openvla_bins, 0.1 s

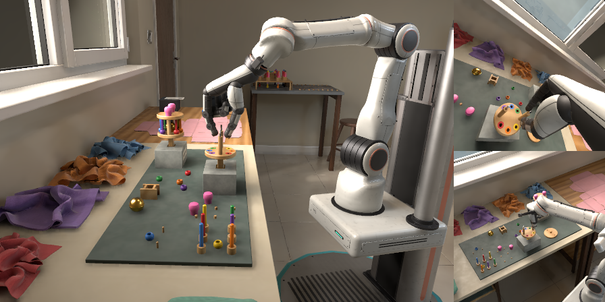R -16 -58 994, -5 95 32, -93 -16 33, 6, tips 22 47 176, 22 87 178, 9 62 95, -14 58 85, -31 56 77. Base. Camera 410, 1 -95 -30

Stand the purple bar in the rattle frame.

128 128 128 128 128 128 11 128 128 128 128 128 128 128 128 128 128 129 128 128 128 128 128 128 128
